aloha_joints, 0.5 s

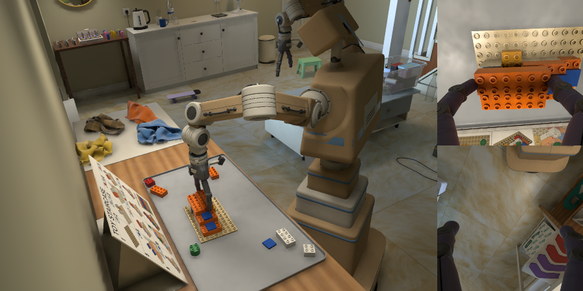R joints 154 22 -115 100 -84 53 69, 348 -213 272, 0 0 -100, 0 100 0, 126, tips 0 -74 146, 0 74 147. L joints 3 119 -17 99 -67 25 68, 266 595 80, 0 0 -100, -84 55 0, 89, tips 0 56 146, 0 -49 147. Torso joints 354. Base. Camera -360 1306 814, 53 -69 -50, -82 -57 -8
[0.049, 2.074, -0.289, 1.736, -1.168, 0.439, 1.183, 0.70, 0.000, 0.056, 0.146, 0.000, -0.049, 0.147, 2.686, 0.384, -2.006, 1.748, -1.461, 0.926, 1.198, 1.00, 0.000, -0.074, 0.146, 0.000, 0.074, 0.147, 0.354, 0.000, 0.000, 0.000]

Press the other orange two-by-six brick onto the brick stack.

[0.039, 2.059, -0.290, 1.738, -1.159, 0.422, 1.187, 0.59, 0.000, 0.027, 0.144, 0.000, -0.008, 0.139, 2.686, 0.382, -2.006, 1.747, -1.461, 0.927, 1.198, 1.00, 0.000, -0.074, 0.146, 0.000, 0.074, 0.147, 0.354, 0.000, 0.000, 0.000]
